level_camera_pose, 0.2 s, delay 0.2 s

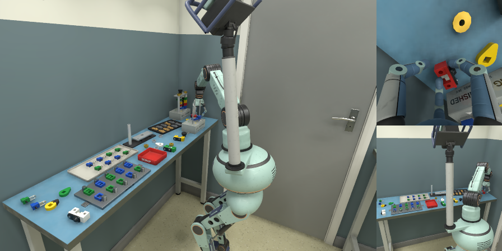R 98 570 1702, 0 100 0, -100 0 9, 45, tips 0 -30 146, 26 15 147, -27 16 146. Base. Camera 597, 1 36 93, 100 -3 0
R524643676500600500400500509045t500500500i500500500m500500500 B500500500

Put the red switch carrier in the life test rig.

R524644676500600500400500509021t500512500i490495499m512493500
